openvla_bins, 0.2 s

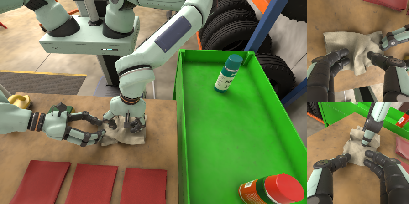R -217 104 577, 79 21 58, 35 62 -70, 36, tips 0 -30 177, 15 29 178, -15 28 178. L -115 94 575, -25 61 76, -96 -8 -26, 50, tips 0 37 177, 15 -35 178, -15 -35 178. Camera 1345, -2 -60 -80

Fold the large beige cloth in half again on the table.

124 129 127 128 128 128 64 128 128 128 128 128 128 128 128 128 129 127 127 126 120 134 86 128 128 128 128 128 128 128 128 128
